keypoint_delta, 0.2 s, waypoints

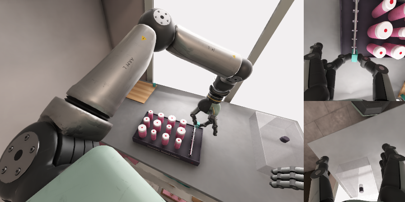R 450 441 58, 0 100 0, -76 0 65, 126, tips 0 -75 145, 23 74 147, 0 74 147, -23 74 147. L 227 489 352, -19 97 -12, -91 -13 39, 8, tips 0 14 144, 23 -81 144, 0 -12 146, -23 -79 145. Base. Head 40 44. Camera 589, 0 69 72, 100 0 0

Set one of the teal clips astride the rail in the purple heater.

R500500500499500501499500501 L501502500506502498491500504t500486494i500500500m500522489r500500500 B500500500 E497501
